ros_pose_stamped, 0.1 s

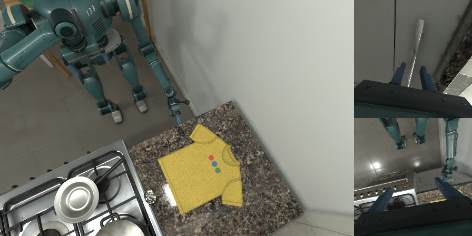R 352 -20 467, 0 0 -100, 0 100 0, 110. L 600 250 44, 96 -16 -23, 23 -4 97, 38. Base. Camera 894 68 1124, -31 16 -94, 43 90 2
right_pose: {position: {x: 0.3518, y: -0.0204, z: 0.4673}, orientation: {x: 0.000, y: 1.000, z: 0.000, w: 0.000}}
right_gripper: {position: 0.1100}
left_pose: {position: {x: 0.5997, y: 0.2496, z: 0.0442}, orientation: {x: 0.599, y: 0.506, z: 0.402, w: 0.473}}
left_gripper: {position: 0.0377}
base: {forward: 0.0000, left: 0.0000, turn_left: 0.000}

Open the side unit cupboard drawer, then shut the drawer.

left_pose: {position: {x: 0.6137, y: 0.2475, z: 0.0399}, orientation: {x: 0.600, y: 0.506, z: 0.401, w: 0.472}}
